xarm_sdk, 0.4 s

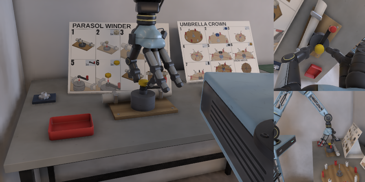R 517 328 893, 0 1 -100, -72 -69 -1, 40, tips 0 -33 176, 30 123 159, 0 31 178, -30 119 162. Camera -230 354 1139, 93 -1 -36, 0 -100 2
arm.set_servo_cartesian([516.7, 327.5, 892.9, -179.7, 0.6, -46.2])
arm.set_gripper_position(223)
arm.move_thumb(0.0, -32.6, 175.7)
arm.move_index(30.3, 122.5, 159.0)
arm.move_middle(0.0, 30.7, 177.8)
arm.move_ring(-30.3, 118.9, 162.0)

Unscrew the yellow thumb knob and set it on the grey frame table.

arm.set_servo_cartesian([516.7, 328.1, 893.0, -179.8, 0.5, -65.2])
arm.set_gripper_position(145)
arm.move_thumb(0.0, -24.3, 175.7)
arm.move_index(30.3, 125.1, 157.1)
arm.move_middle(0.0, 24.1, 177.8)
arm.move_ring(-30.3, 124.4, 156.5)
